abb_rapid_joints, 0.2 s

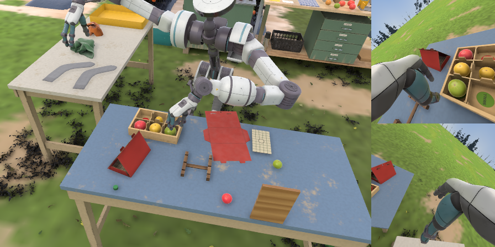R joints 33 107 21 100 101 -72 16, 643 -559 419, 0 0 -100, 100 0 0, 119, tips 21 -14 152, 30 130 154, 6 130 155. L joints 111 46 -76 113 63 -65 36, 739 60 128, 3 -3 -100, -84 55 -4, 24, tips 22 -27 153, 22 -89 155, 9 -54 93. Torso joints 364. Base. Camera 1735 455 1074, -71 -25 -65, -38 92 6
T_ROB_R: MoveAbsJ [32.9,107.0,20.6,100.0,101.3,-71.5,16.4], vmax, fine, tool0;
T_ROB_R: g_MoveTo 119.0;
T_ROB_R: Set_thumb [21.3,-13.6,151.9];
T_ROB_R: Set_index [30.0,129.6,153.6];
T_ROB_R: Set_middle [5.7,130.3,154.5];
T_ROB_L: MoveAbsJ [110.9,46.1,-76.4,113.5,62.8,-65.1,36.4], vmax, fine, tool0;
T_ROB_L: g_MoveTo 23.6;
T_ROB_L: Set_thumb [21.8,-27.4,153.4];
T_ROB_L: Set_index [22.4,-88.5,154.5];
T_ROB_L: Set_middle [8.8,-54.1,92.9];
Set_torso [364.3];
Set_base [0.0,0.0,0.0];

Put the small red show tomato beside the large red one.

T_ROB_R: MoveAbsJ [32.8,107.1,20.7,99.9,101.3,-71.6,16.3], vmax, fine, tool0;
T_ROB_L: MoveAbsJ [111.0,48.8,-76.2,109.7,65.7,-62.7,31.0], vmax, fine, tool0;
T_ROB_L: g_MoveTo 23.5;
T_ROB_L: Set_thumb [21.9,-27.8,153.5];
T_ROB_L: Set_index [22.4,-88.3,154.5];
T_ROB_L: Set_middle [8.0,-54.8,92.5];
Set_torso [363.5];
